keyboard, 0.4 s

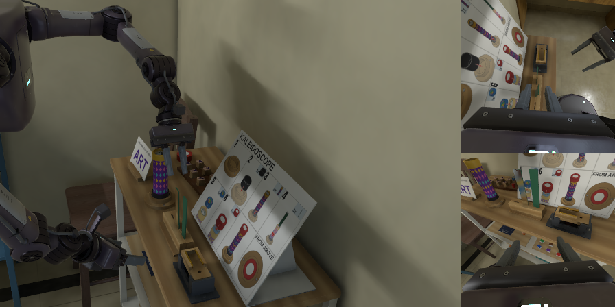R -198 726 917, 51 57 64, 78 0 -63, 76. L -104 607 1122, 23 81 -55, -92 0 -39, 28. Base. Camera 818, 3 44 90, 100 -6 0

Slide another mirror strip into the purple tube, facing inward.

L> d4 f19 s10
